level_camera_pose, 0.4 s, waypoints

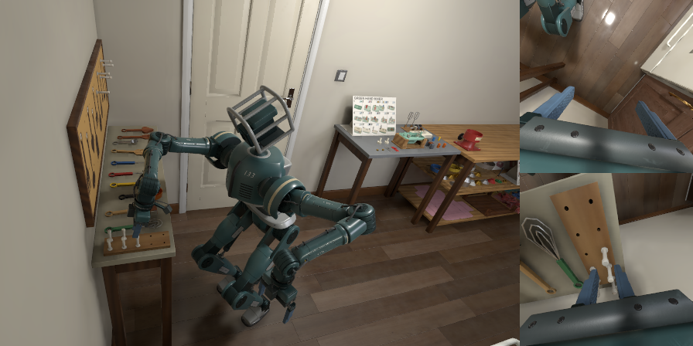R -325 870 842, -24 97 -8, 31 0 -95, 28. L 186 904 616, 0 100 0, 65 0 -76, 110. Base. Camera 961, 8 54 84, 99 -15 0
R419717460476597492531500405028 L547726404500600500565500424110 B500500500

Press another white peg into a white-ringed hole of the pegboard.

R419730460476597493531501405028
